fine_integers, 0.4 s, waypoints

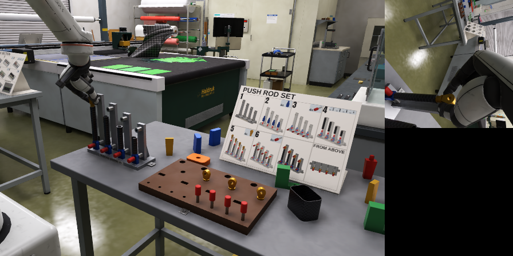R 633 359 190, 61 3 -79, -1 100 3, 5, tips 23 46 176, 23 83 177, 10 63 91, -14 60 81, -31 59 74. Base. Camera -54 -539 462, 79 51 -33, 55 -83 2
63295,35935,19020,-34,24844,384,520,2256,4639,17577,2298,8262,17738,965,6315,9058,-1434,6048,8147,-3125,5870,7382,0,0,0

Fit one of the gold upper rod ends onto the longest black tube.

63242,35908,18070,-21,24838,386,0,2306,5048,17494,2346,7845,17628,957,6323,9085,-1444,6055,8147,-3088,5868,7346,-14,-22,-5
